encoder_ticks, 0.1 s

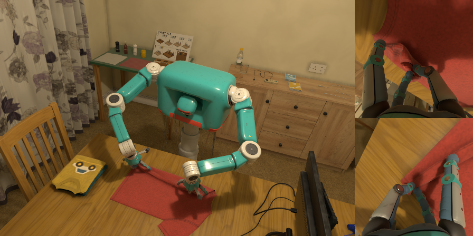R joints 69 27 -80 68 96 -90 47, 426 -135 37, -41 -5 -91, 90 10 -42, 0, tips 0 -6 124, 83 0 119, 0 7 123, -83 0 119. L joints 57 39 -59 80 -96 98 54, 436 216 62, -36 -3 -93, 93 11 -36, 1, tips 0 5 124, 75 0 122, 0 -8 124, -76 0 122. Torso joints 444. Base. Camera 1237 476 1056, -75 -35 -56, -47 88 7
2839,2357,1133,2826,3137,1030,2579,0,0,-6,124,83,0,119,0,7,123,-83,0,119,2693,2493,1373,2955,953,3166,2665,1,0,5,124,75,0,122,0,-8,124,-76,0,122,444,0,0,2048

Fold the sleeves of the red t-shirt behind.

2837,2338,1132,2784,3144,1019,2556,0,0,23,102,85,0,117,0,-28,91,-85,0,117,2689,2480,1368,2920,955,3161,2641,0,0,-21,101,75,0,122,0,30,89,-75,0,122,444,0,0,2048
